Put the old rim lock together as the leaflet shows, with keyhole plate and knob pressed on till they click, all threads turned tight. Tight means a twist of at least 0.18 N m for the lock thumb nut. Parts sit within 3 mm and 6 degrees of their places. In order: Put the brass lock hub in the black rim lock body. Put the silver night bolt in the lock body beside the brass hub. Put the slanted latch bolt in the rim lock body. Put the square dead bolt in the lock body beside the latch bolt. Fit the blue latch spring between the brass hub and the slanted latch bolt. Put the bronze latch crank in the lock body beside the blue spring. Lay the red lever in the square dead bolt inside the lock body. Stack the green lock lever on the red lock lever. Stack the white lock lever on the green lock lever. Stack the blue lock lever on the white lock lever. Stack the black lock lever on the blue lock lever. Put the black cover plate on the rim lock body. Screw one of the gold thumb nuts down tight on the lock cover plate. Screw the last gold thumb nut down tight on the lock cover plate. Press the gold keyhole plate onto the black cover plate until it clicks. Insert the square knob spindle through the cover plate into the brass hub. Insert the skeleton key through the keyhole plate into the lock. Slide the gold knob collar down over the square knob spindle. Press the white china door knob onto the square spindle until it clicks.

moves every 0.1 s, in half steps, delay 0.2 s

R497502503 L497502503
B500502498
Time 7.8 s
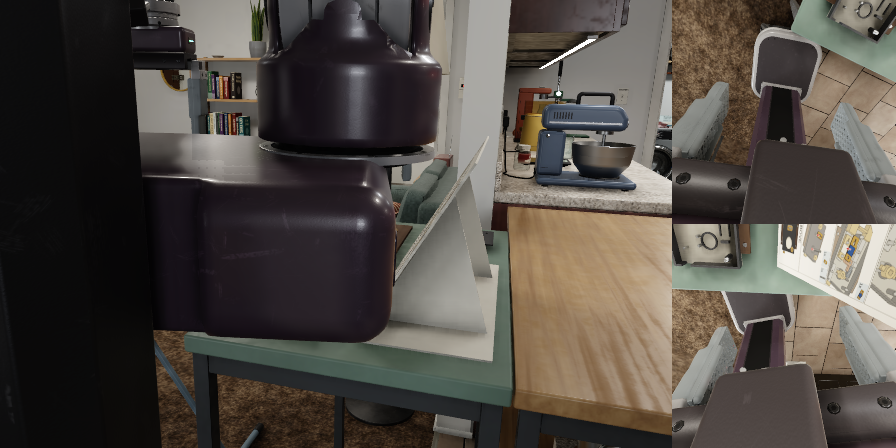C514 R509527423500600501600500494094e503414384 L440514424499600501600501494094e418410381

B502506494
B503512488
B505518482
B507526476
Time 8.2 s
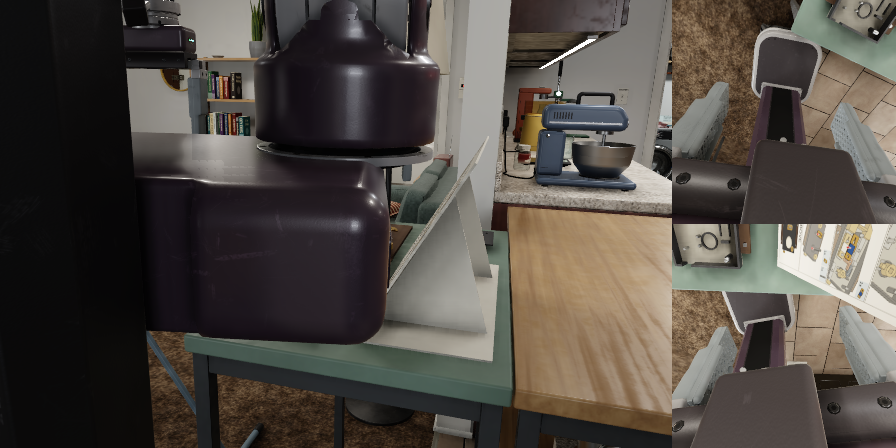C514 R509527422500600501600500493094e502414384 L440514425499600501600501492094e417410382

B509532470
L505502489 B511537464
B512540460
B513545455
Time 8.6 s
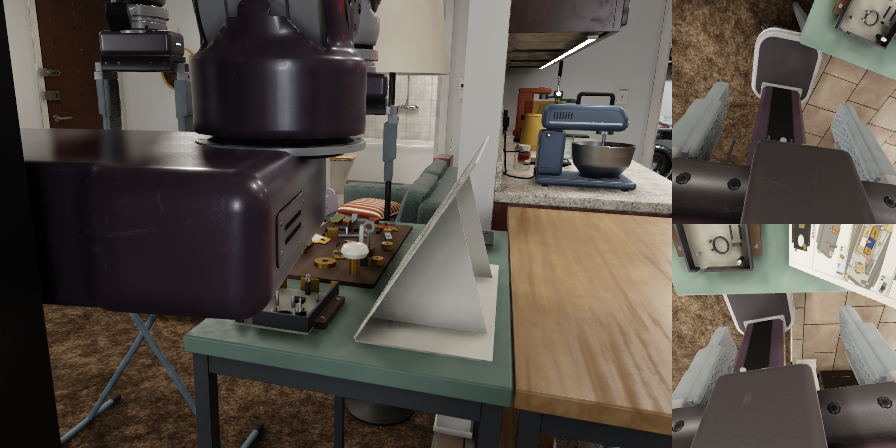C514 R503527424500600501599500485094e496414383 L434515432500600500599500485094e411409386

B515549451
B517554446
B518558442
B519562439
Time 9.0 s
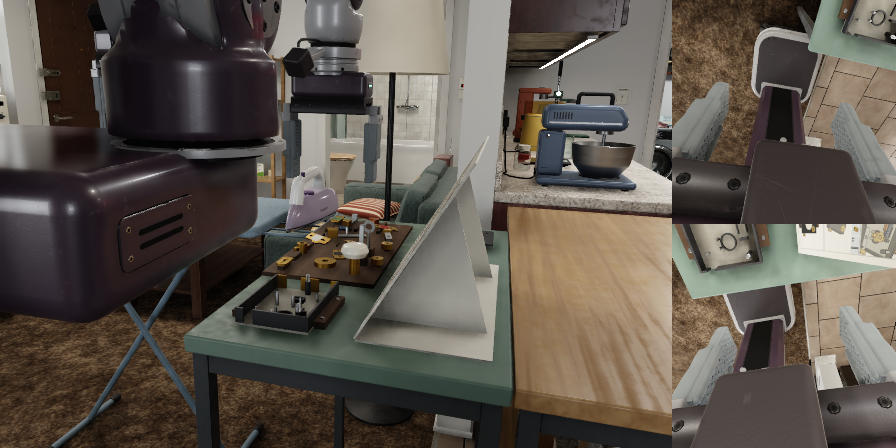C514 R497527421500600501596501471094e484414384 L430514438499600501596501471094e399409399

B520564436
B521567433
B522569431
B523571430
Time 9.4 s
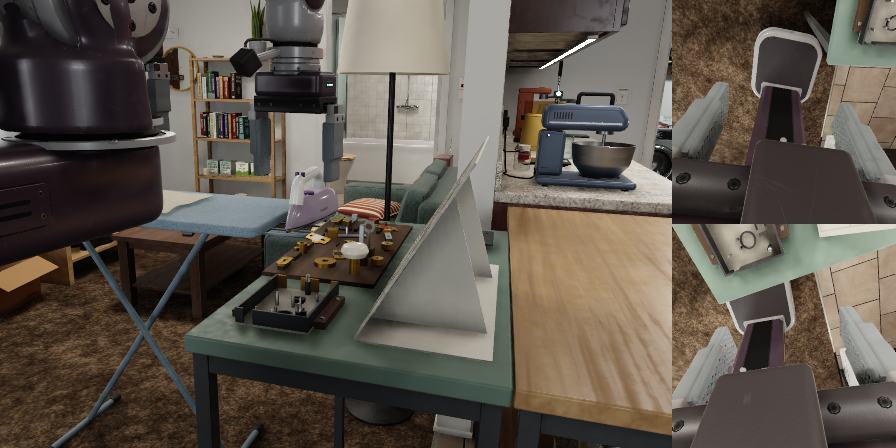C514 R485527423500600501589500454094e467414388 L423514452500600501589501454094e386409417

B524571429
B524572428
B523572428
B523571429
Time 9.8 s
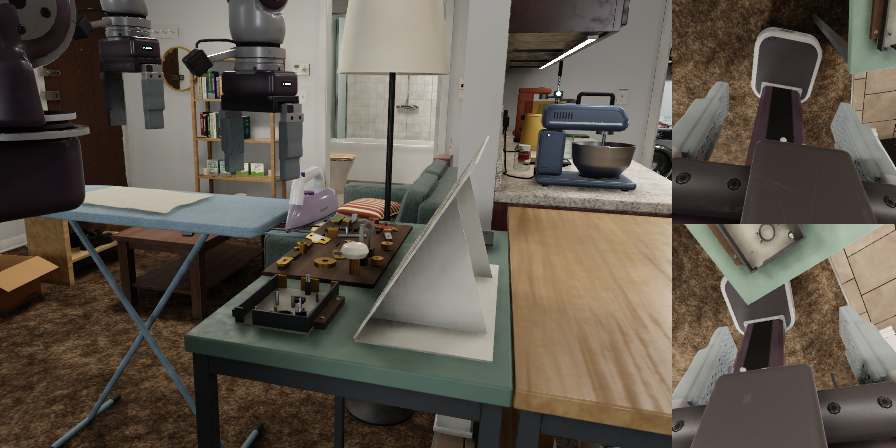C514 R473527427501600501578500437094e448414396 L418515468500600501578501437094e376409442

B523569431
B522568432
B521566434
B520564436
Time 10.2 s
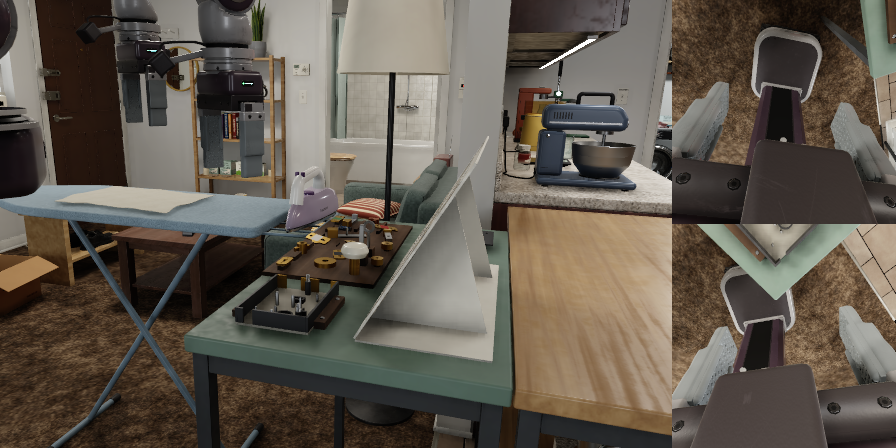C514 R463527433501600501563500422094e432414408 L417515485500600501563501422094e370409468

B519560440
B517557444
B516553448
B515548452
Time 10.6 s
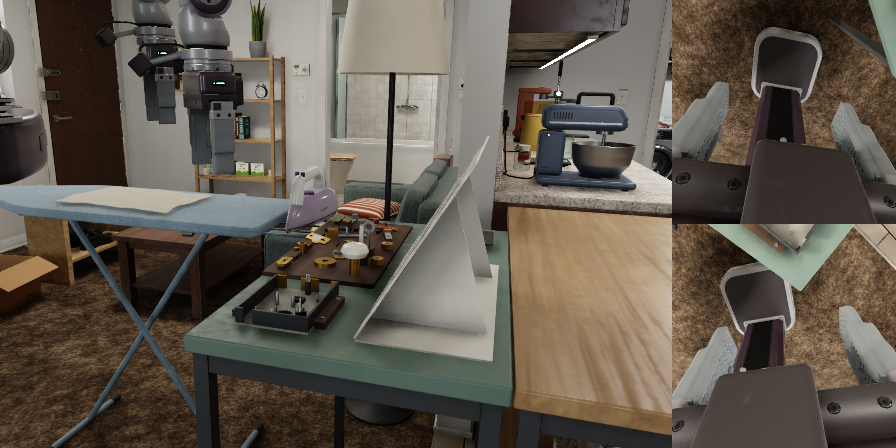C514 R455527440501600501547500412094e419414422 L420515500500600501547500412094e370409492

B513544456
B511539461
B510533467
B508527473
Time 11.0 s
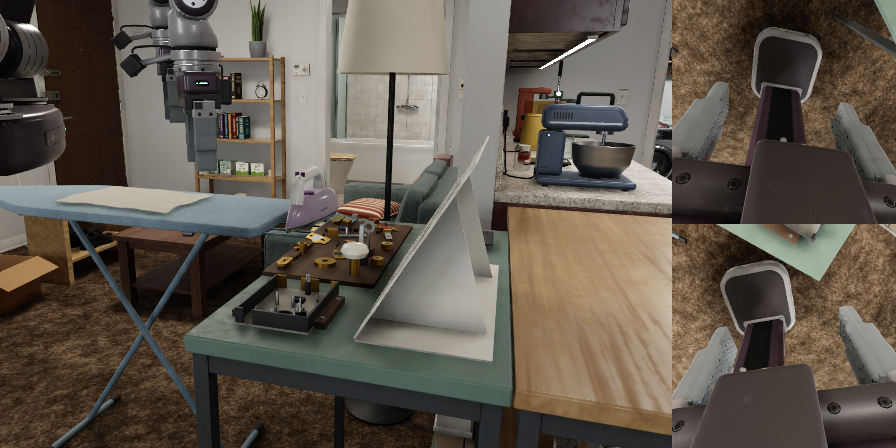C514 R450527447501600500535500406094e412414434 L423515511500600501535501406094e373409510

B506522479
B504516484
B502510491
hold
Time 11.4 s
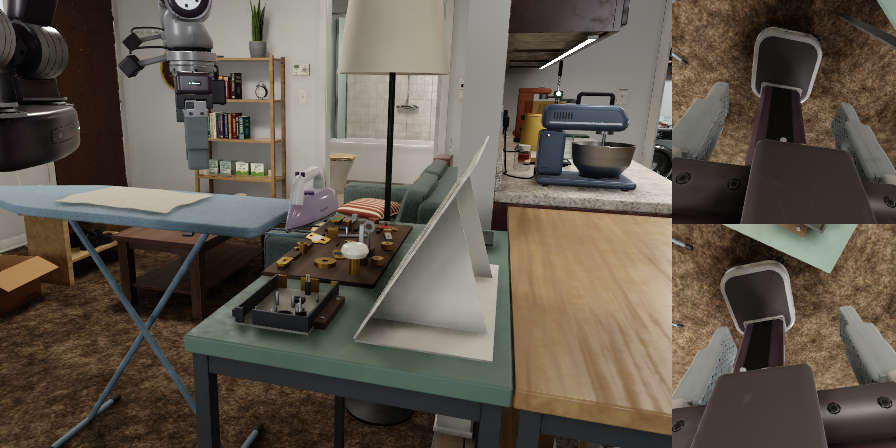C514 R447527450501600500528500404094e408414441 L426515516500600501528500404094e376409521

hold
hold
hold
hold
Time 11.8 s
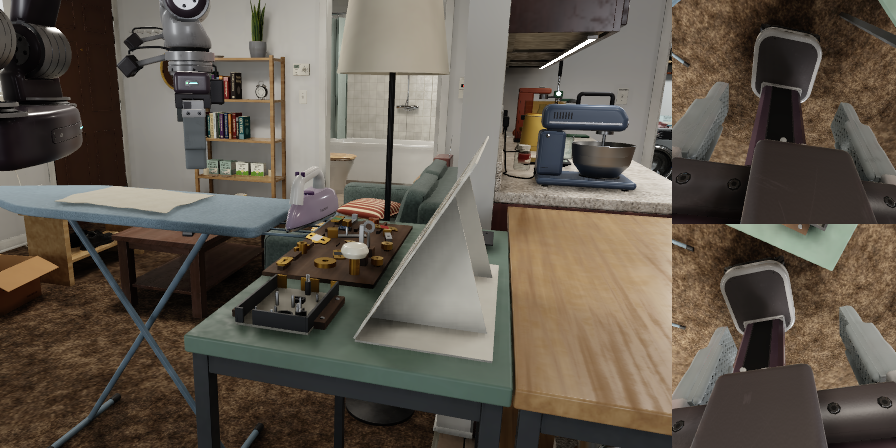C514 R447527451501600500527500404094e407414443 L426515517501600501527501404094e376409523

hold
hold
hold
hold
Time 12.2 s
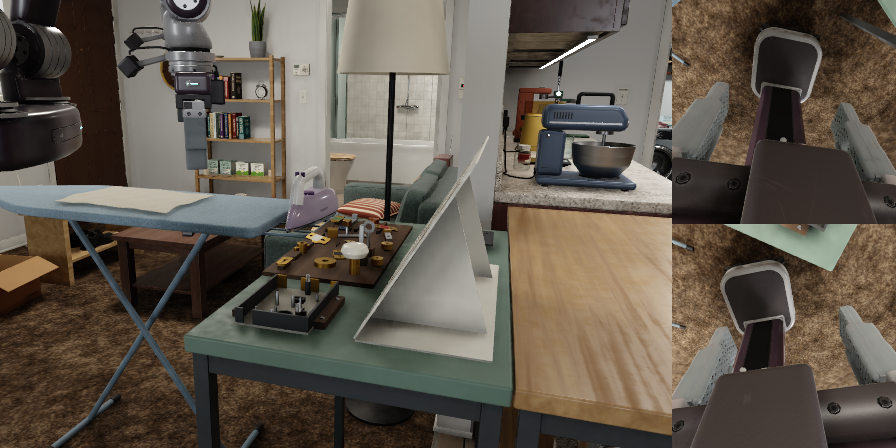C514 R447527451501600500527500404094e407414443 L426515517500600501527501404094e377409523

B501500499
B506503495
B515507487
B525512477
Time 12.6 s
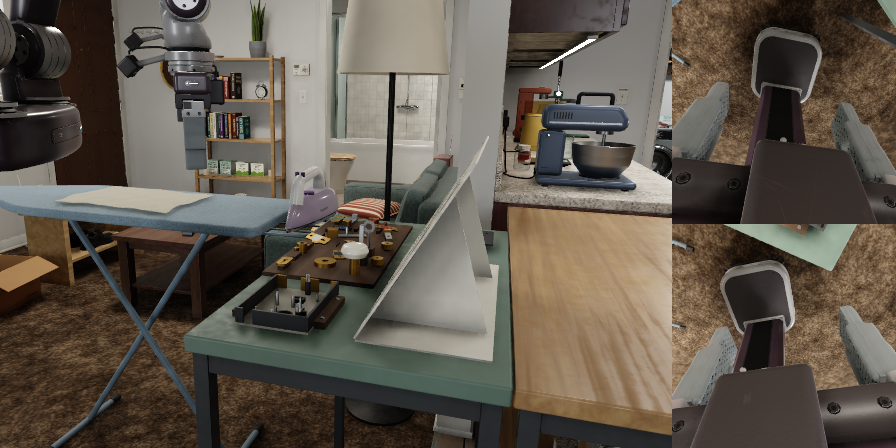C514 R447527450501600501526500404094e407414443 L426515516501600501526501404094e377409523

B535516468
B544520460
B552522454
B557524449
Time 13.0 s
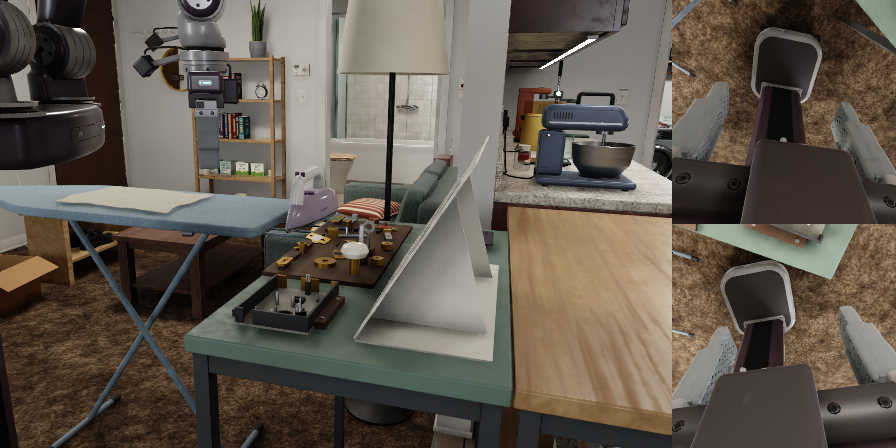C514 R454527451501600501519500402094e413414446 L438514518501600501519501402094e388409528

B560526446
B562527444
B563526444
B560525446
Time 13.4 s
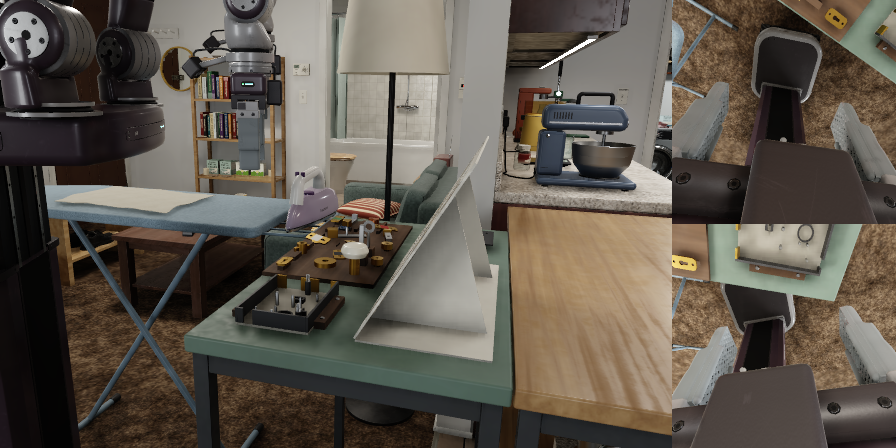C514 R471527451501600500504500400094e428414452 L465515520501600501504501400094e415409536

B556524449
B551522454
B544519460
B535516468
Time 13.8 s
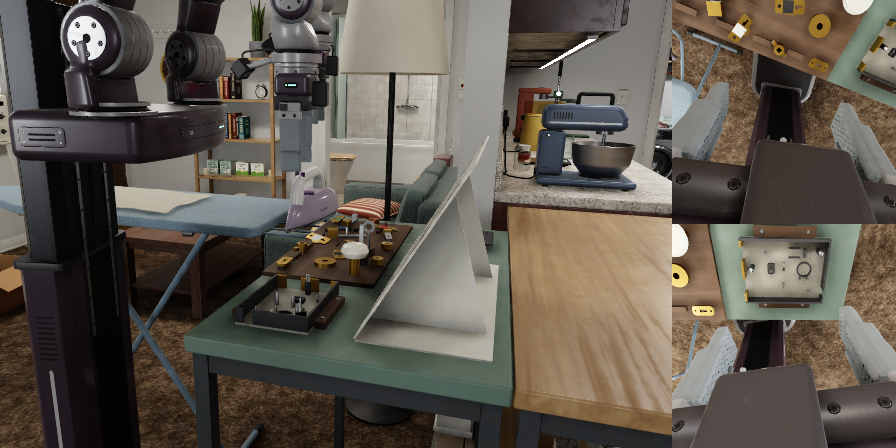C514 R487527449501600500488500401094e445414456 L493515518500600500488501401094e446409541

B526512477
B516507486
hold
hold
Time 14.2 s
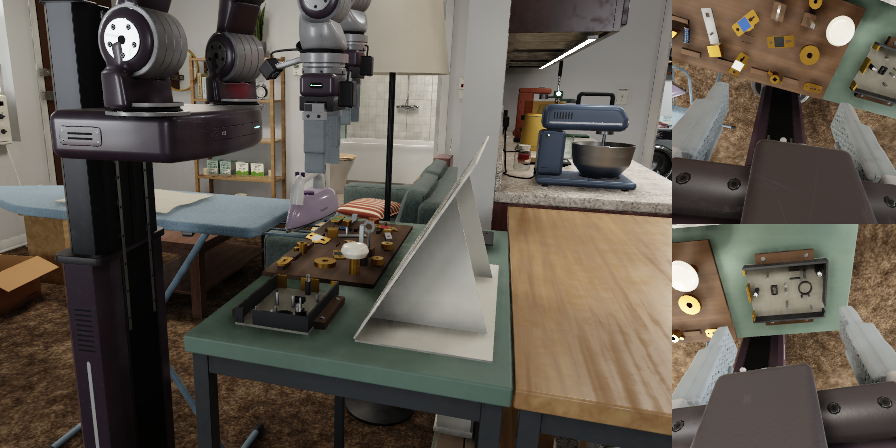C514 R496527446501600500480500402094e456413457 L507515514501600500480500402094e464409542

hold
hold
hold
R499502498 L501500502500506500460
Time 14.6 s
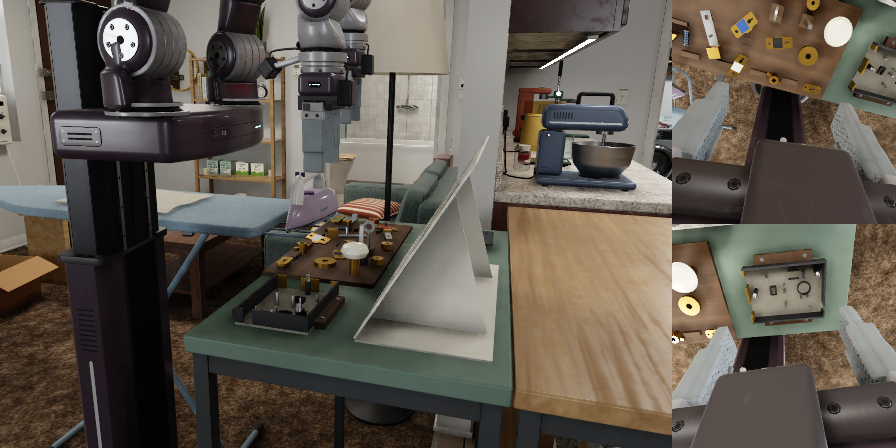C514 R495527445501600500479500402094e457413457 L507514513501600500479501402094e466409542

R487502488 L494498505500514500460
R468500472 L484508506500530500460
R450500457 L476524505500548500482
R436500440 L469546508500566500500
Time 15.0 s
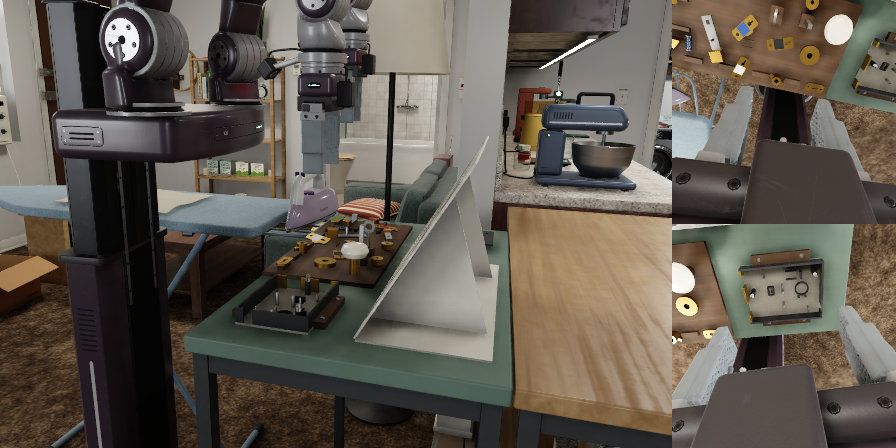C514 R494527443501600500479500402094e456413456 L507514514501600500472501404048e466409542

R427502427 L466564511500580500500
R423502420 L463578512500588500500
R419502419 L463586512500590500500
R419502419499500502500 L461588514500592500500
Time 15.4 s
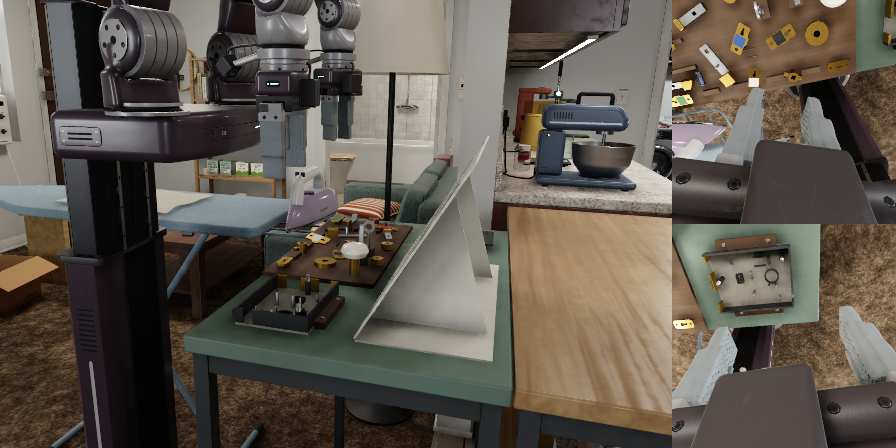C514 R481527430502600500479501402094e450412451 L501525515501600500428501430036e468411540

R419502421 L461588514500592500500
R417502420 L461588514498594499500
R417502418 L463588512498592499500
R421502421 L465586513498588499500
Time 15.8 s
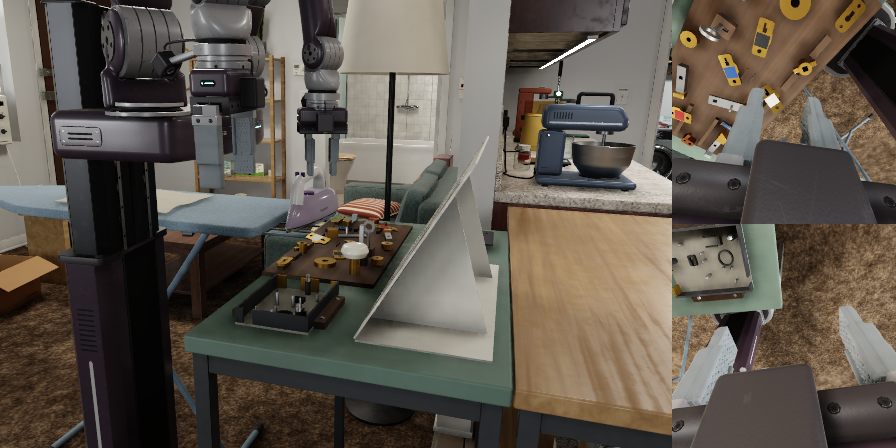C514 R464527412502600501479502402094e442412443 L493544517500600501400500491036e476419531

R426502425 L465582513500584500500
R433502435498500501500 L469572512500572500500
R443500446 L476562510498560499500
R460500464 L483544508498540499500
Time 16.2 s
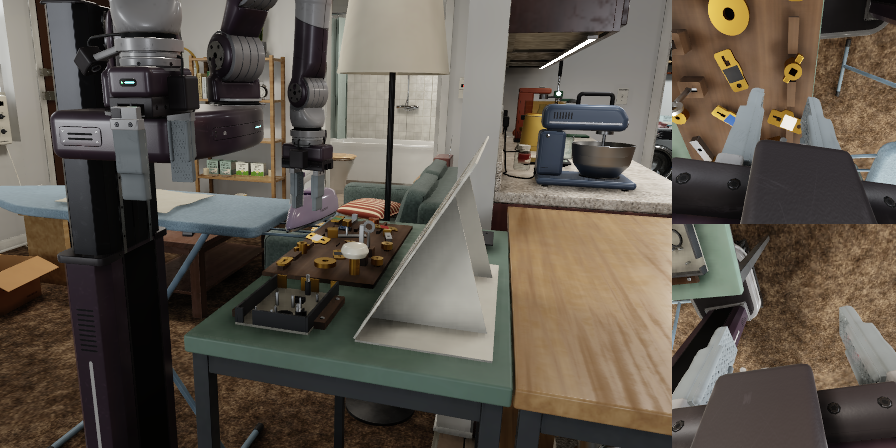C514 R448527395502600501479501402094e435414434 L485562519500600501414499552036e483434521

R479500479 L490526505498522499500
R490502493 L494512505500510500500
hold
hold
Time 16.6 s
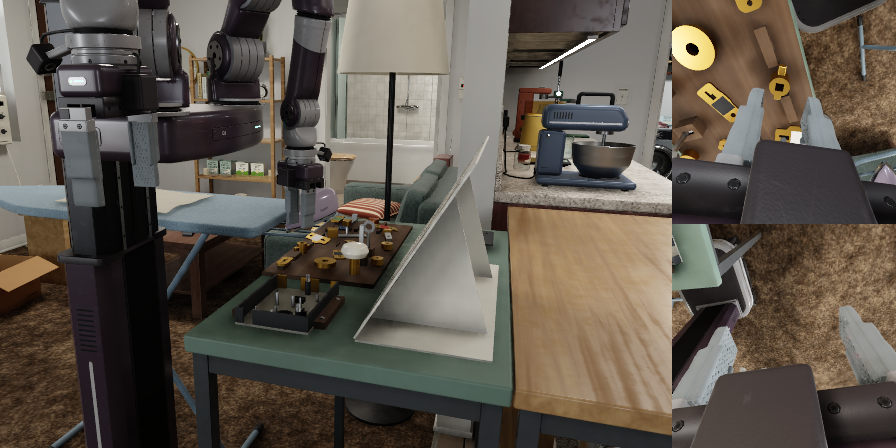C514 R441527388502600500479501402094e432415430 L482570520500600500431500572036e486443516

R499500502
hold
hold
hold
R499502504
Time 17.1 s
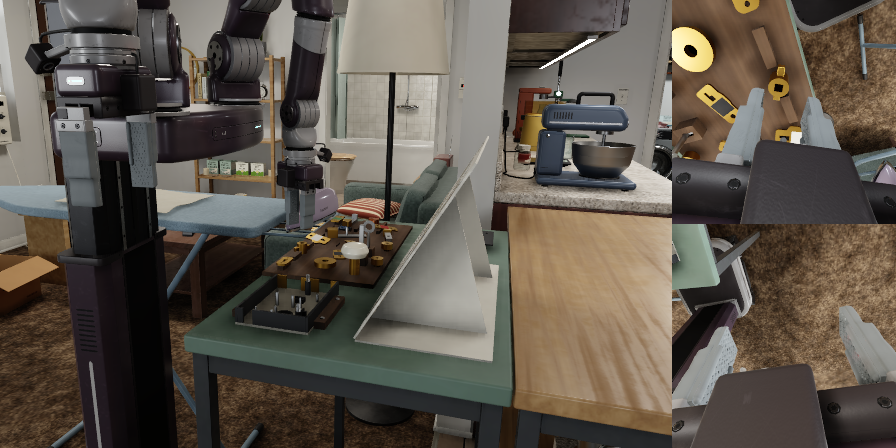C514 R441527388501600500479500402094e432415429 L482570520500600500431500573036e486444516

L499504504
hold
L499502502
hold
L502504501
L507506498498498499500
L507512496498496499500
L504520499
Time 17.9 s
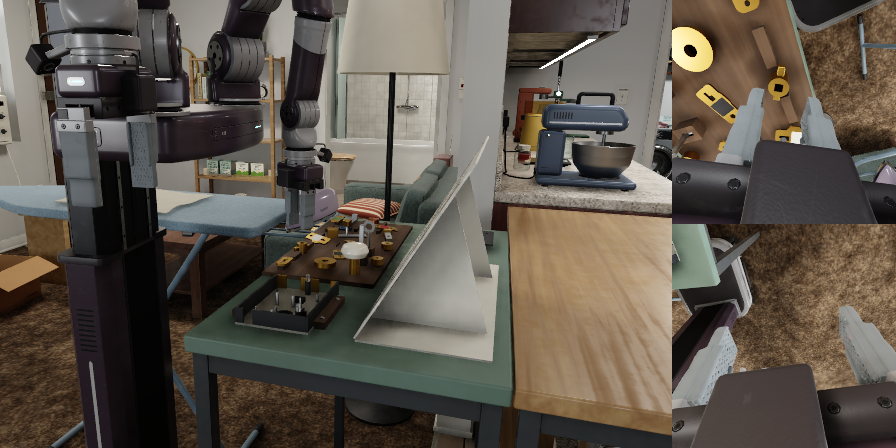C514 R441527388501600500479500402094e432415430 L482570520500600500431499573036e486444516

L499530502
L499538502
L499540504
L499534502
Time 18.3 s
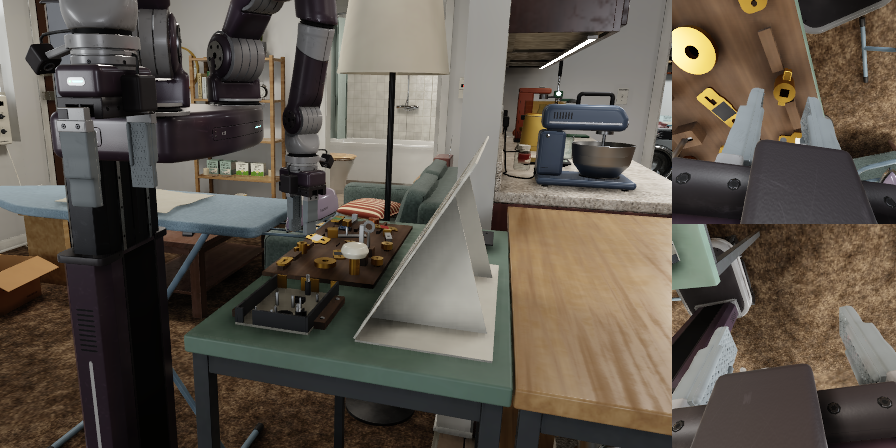C514 R441527388501600500479500402094e432415430 L483574519500600500430500571036e488448515

L499526502
L499518502
L499510502
hold
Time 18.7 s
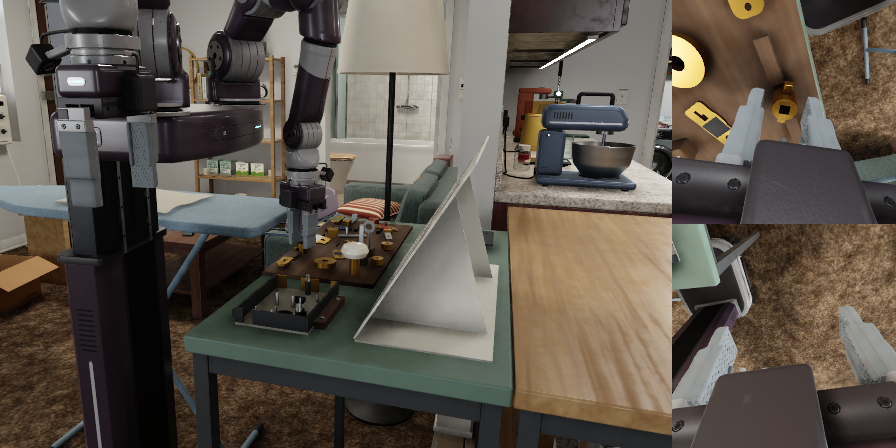C514 R441527388501600500479500402094e432415430 L483581519500600500430500571036e490455512

hold
L497502503500500500464
hold
L499502502
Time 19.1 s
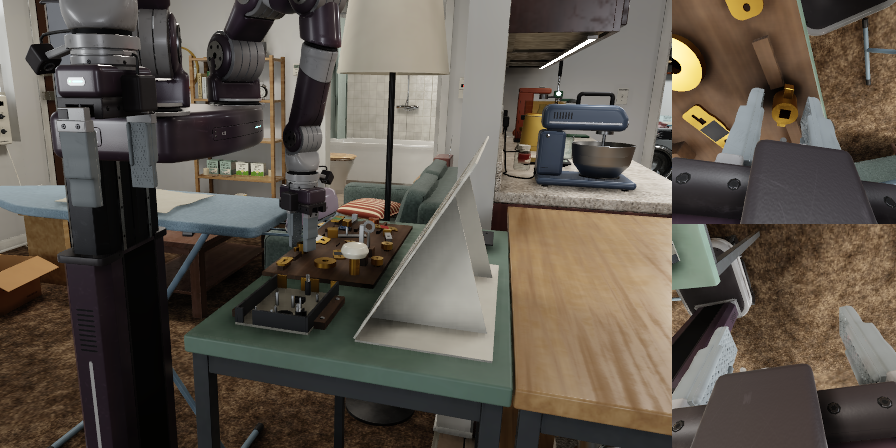C514 R441527388501600500479500402094e432415430 L483582519500600499430500571036e490456512

hold
L499498502
L499490502
L499476502
L500458500
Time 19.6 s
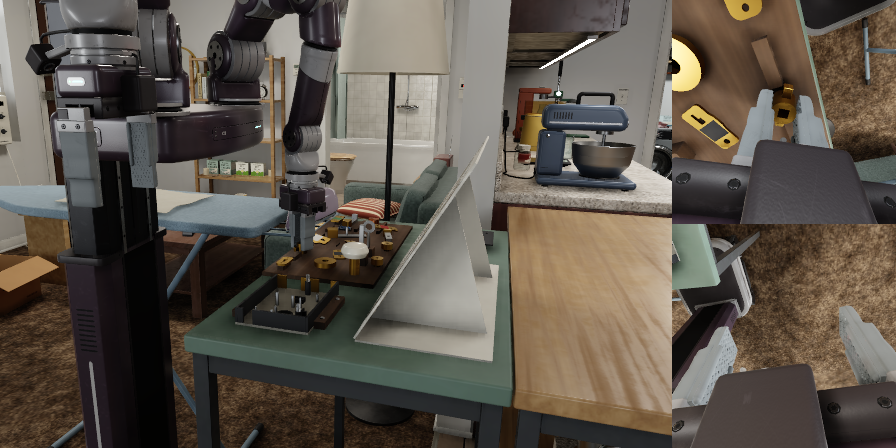C514 R441527388501600500479500402094e432415430 L483581520500600500430500571021e490456512

L498450491500504500500
L497458474500510500500
L497474451500518500500
L497490424500530500500
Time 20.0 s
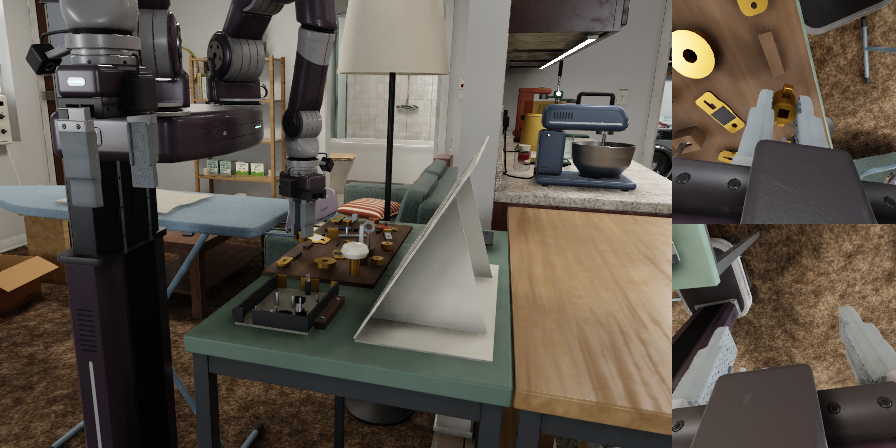C514 R441527388501600500479500402094e432415430 L483573519500600500431500572021e487447514

L497500410499536502500
L498502412500534500500
Re498498506 L498502418498532499500e479500457
Re498500506 L497504418498532499500e486502448
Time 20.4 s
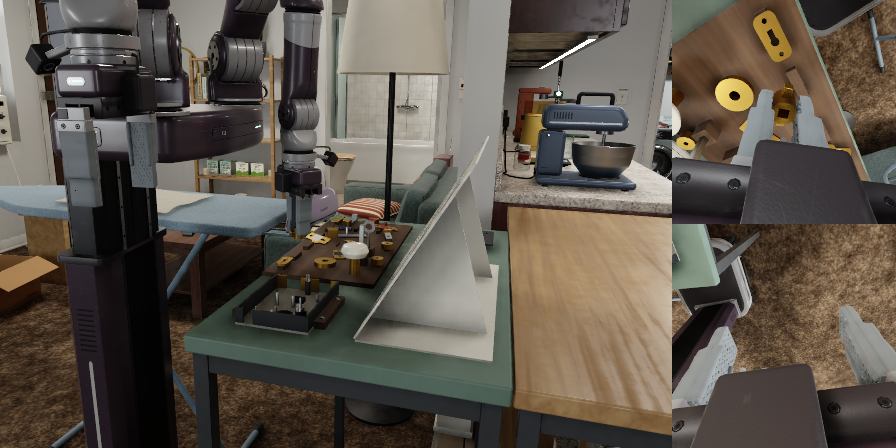C514 R441527388501600500479500402094e432415430 L483570504500600500446500584021e479444508

L494504398499540502500
L493504379501546502500
L492502369503550505500
L493502371503550505500
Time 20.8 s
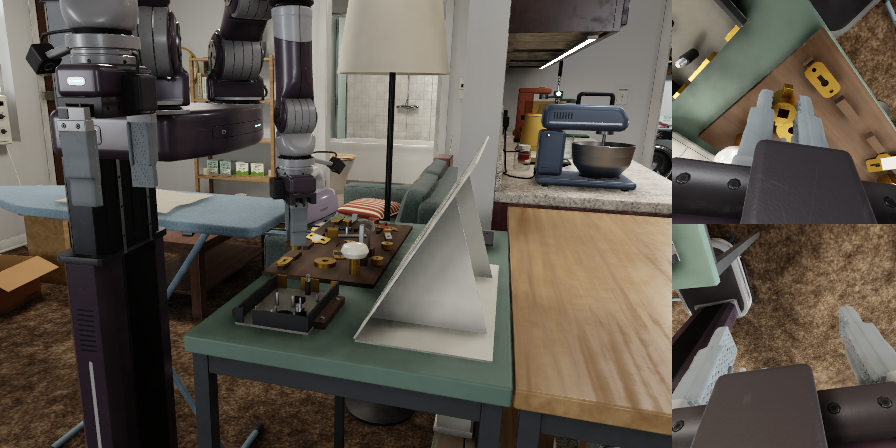C514 R441527388501600500479500402094e432416430 L483570485500600501469499595021e474445498

L495500374505548506500
L494502384506546508500
L495510403508538509500
L494518426508530509500
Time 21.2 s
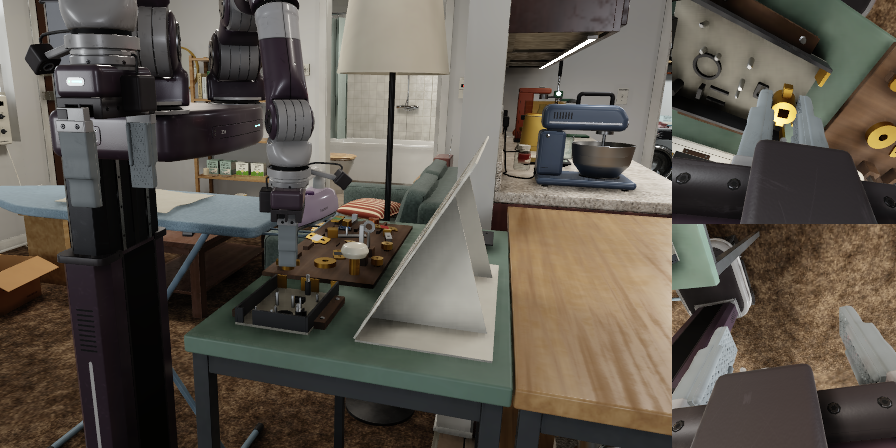C514 R441527388501600500479500402094e431415430 L482570457498600506505494600021e469455489

L497522453505520506500
L499520475501510502500
L500512492
hold
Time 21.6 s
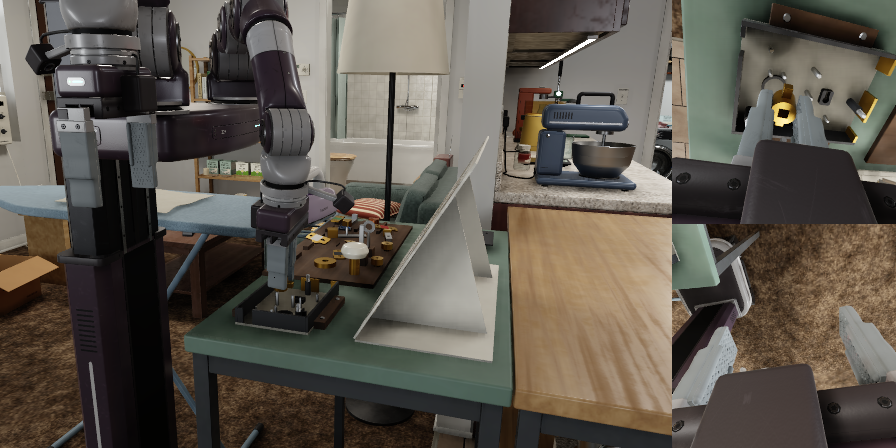C514 R441527388501600500479500402094e431415430 L481572441495599514527488595021e467471483

hold
hold
L499502502
L499506502
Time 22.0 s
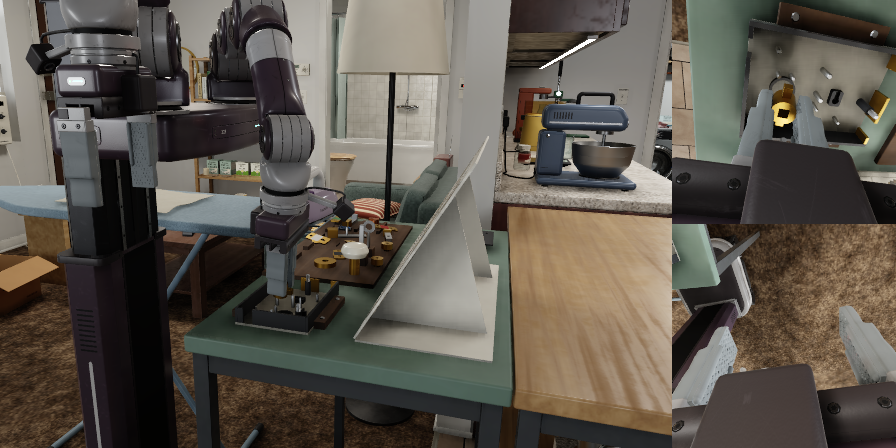C514 R441527388501600500479500402094e432415430 L481573439495599514529488595021e467474483

L501510504
L501512504
L501510504
L501510504
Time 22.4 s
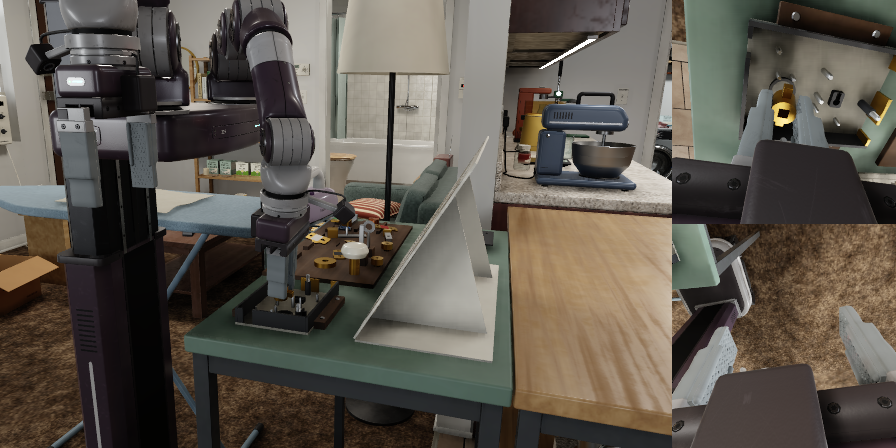C514 R441527388501600500479500402094e431415430 L481575440495599514529488595021e467475483

L501510504
L501510504500498500500
L501510504
L501510504
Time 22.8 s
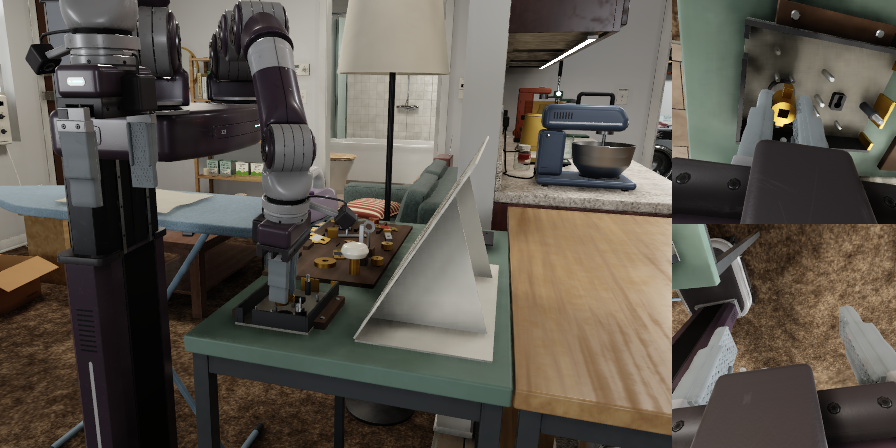C514 R441527388501600500479500402094e431415430 L482577440495599514529488595021e467477483

L501510504
L501510502
L499510502
L499510502
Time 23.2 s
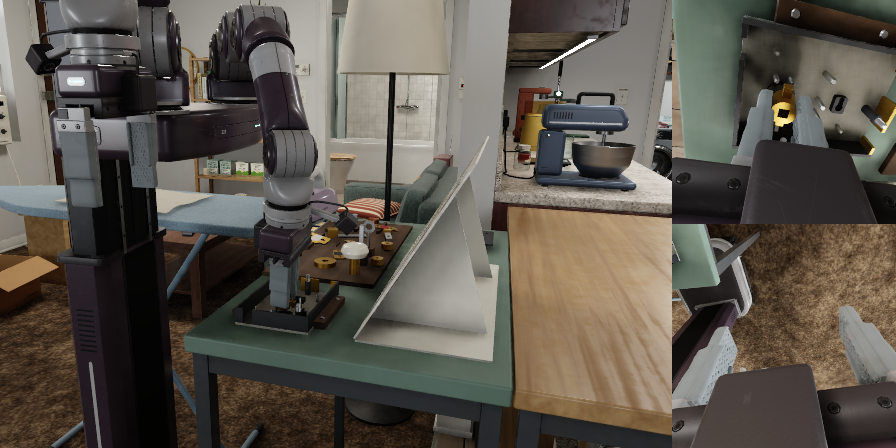C514 R441527388501600500479500402094e431415430 L482579440494599514528488595021e468478483

L499510502
L499510502
L498510501
hold
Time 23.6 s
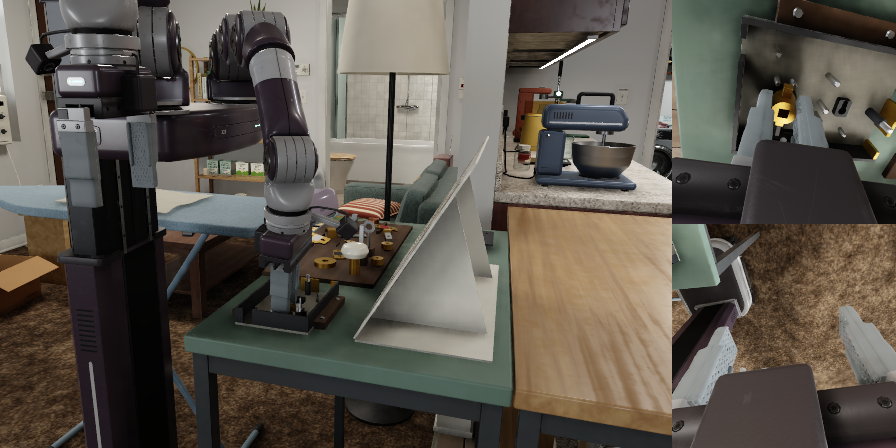C514 R441527388501600500479500402094e431415430 L482581440494599514528488595021e468480483

L500504500
L500504500496500499500
L499504502494500498500
L499504504490500497500
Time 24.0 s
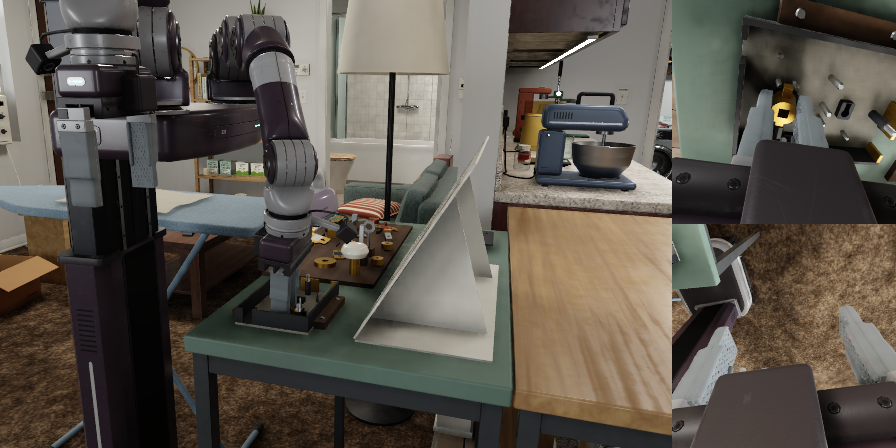C514 R441527388501600500479500402094e431415430 L482582440494599514528488595021e468482482

L499504504489500495500
L499504504489498495500
L499504504488500497500
L499504504490500497500
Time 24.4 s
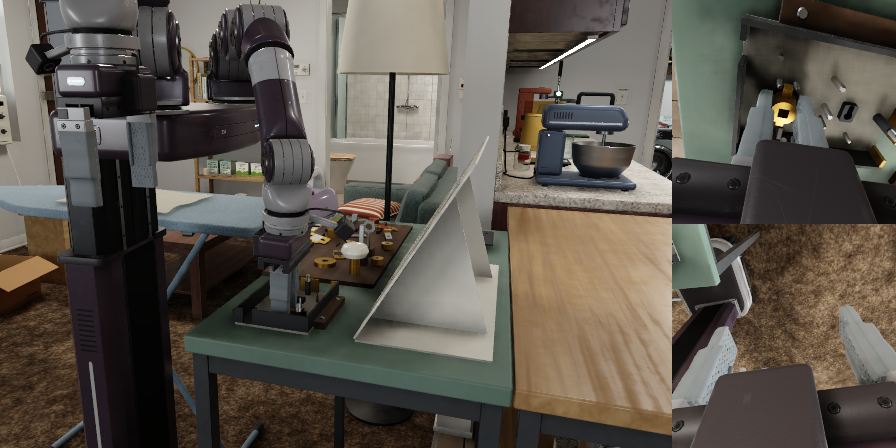C514 R441527388501600500479500402094e432415430 L482582440497600507527494596021e467478483

L498504506494500498500
hold
hold
L499500502500500500500
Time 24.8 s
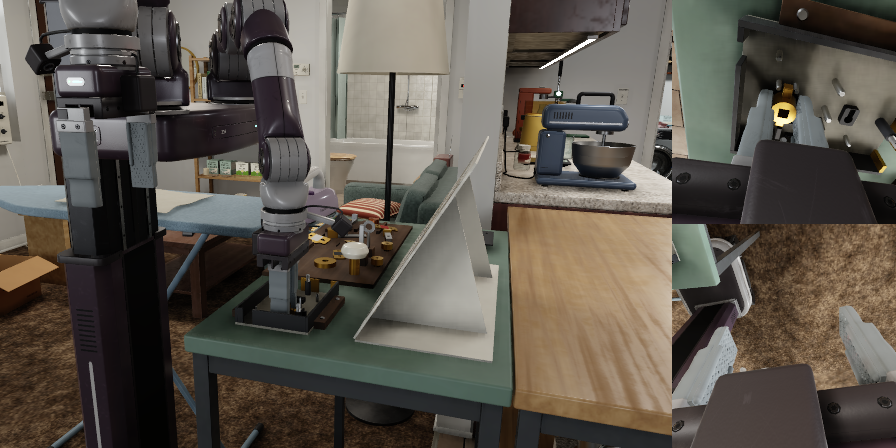C514 R441527388501600500479500402094e431416430 L482583440499600500527500596021e467474483

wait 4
L499502502500500500513
hold
hold
hold
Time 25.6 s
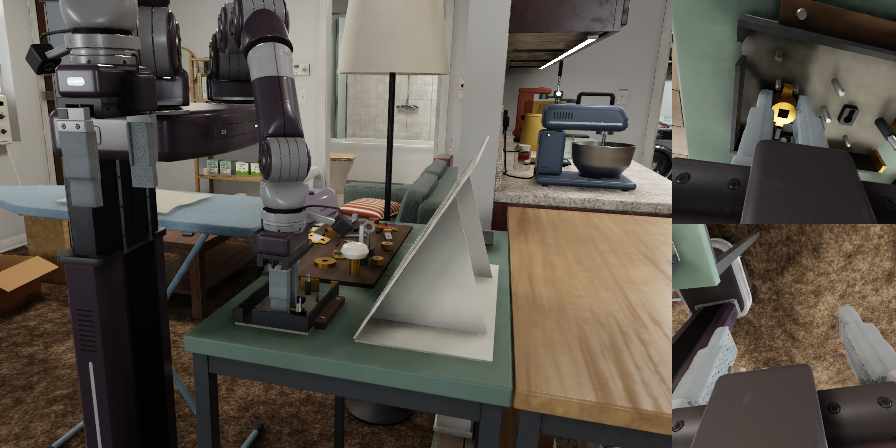C514 R441527388501600500479500402094e431415430 L482583440499600500527500596026e467474483

L499498502
L499496502
L499486504
L501472504
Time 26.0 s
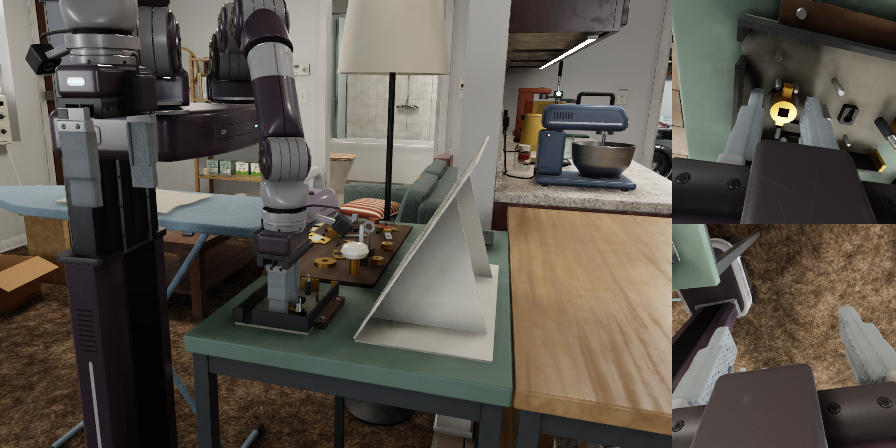C514 R441527388501600500479500402094e431415430 L482582440499600500527500596034e467474483

L504458514500494500500
L510452530500486500500
L522448552500476500500
L536446579500466500500
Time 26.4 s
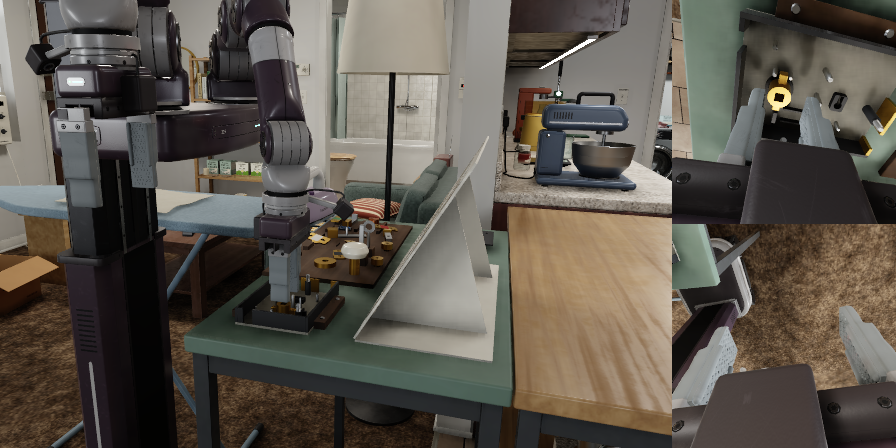C514 R441527388501600500479500402094e432415430 L483575442499600500525500597034e467468485

L544450600502456501500
L550458614502450501500
L553468621502446499500
L553482626504444499500
